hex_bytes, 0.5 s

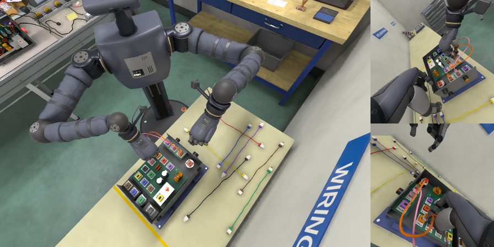R -195 721 213, 1 100 0, 76 -1 -65, 0, tips 15 38 124, 16 53 126, 7 45 63, -10 42 56, -22 42 51. L 3 623 240, 0 100 0, 66 0 75, 33, tips 15 -14 124, 15 -79 126, 6 -44 74, -10 -40 66, -21 -39 60. Base. Camera 862, -7 90 43, 100 8 0

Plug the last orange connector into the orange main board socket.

7E580586E76583F8A1FEE8008008008008008008008008008008008008008008006AE97094080D7FE800AA3800800800800800800800800800800800800800800800800800800
